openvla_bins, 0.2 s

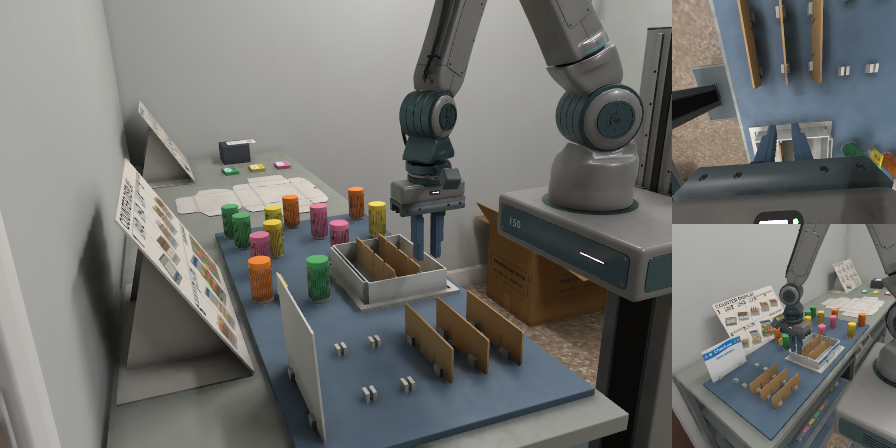R 151 44 913, 5 94 33, -95 14 -28, 20. Camera 467, -5 -95 -32

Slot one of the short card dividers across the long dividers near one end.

138 141 88 128 127 127 47
